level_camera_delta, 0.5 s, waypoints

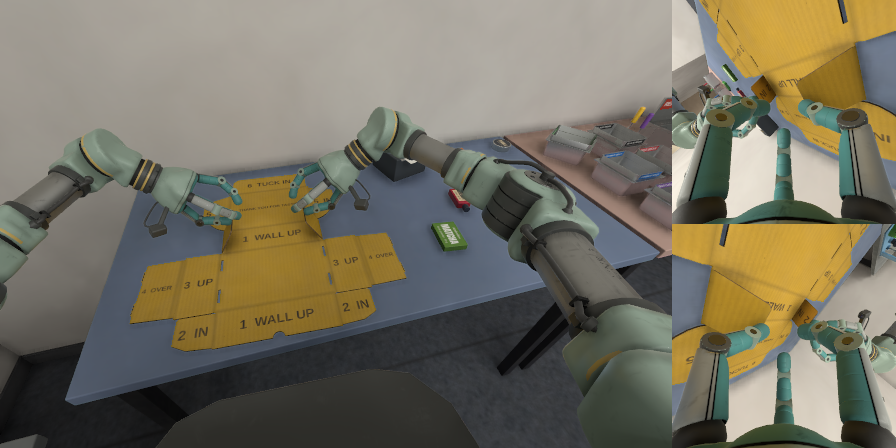R -78 425 518, -75 64 -15, -63 -77 -12, 38, tips 0 -27 147, 23 13 146, -23 13 147. L -222 424 489, 75 64 15, -63 77 -13, 38, tips 0 27 147, 23 -13 147, -23 -13 147. Base. Camera 520, 0 69 73, 100 0 0

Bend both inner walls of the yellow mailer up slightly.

R590490480505500474499t500500500i499500501m500500501 L425490447495500526501t500499500i500500500m500500500 B500500500
